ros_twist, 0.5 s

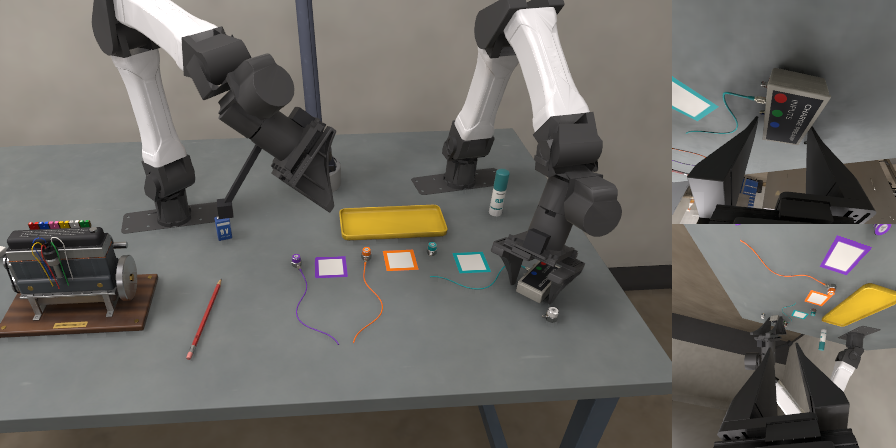R 336 -50 180, 16 75 -64, -92 -12 -37, 30. L 417 283 14, 21 -30 -93, 82 57 0, 64. Camera 1022 -174 656, -79 16 -59, 21 98 -1

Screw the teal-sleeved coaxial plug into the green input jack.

right_twist: {linear: {x: 0.000, y: 0.000, z: 0.000}, angular: {x: 0.00, y: 0.00, z: 0.00}}
right_gripper: {position: 0.030}
left_twist: {linear: {x: 0.005, y: 0.000, z: 0.133}, angular: {x: 0.00, y: -0.01, z: 0.00}}
left_gripper: {position: 0.064}
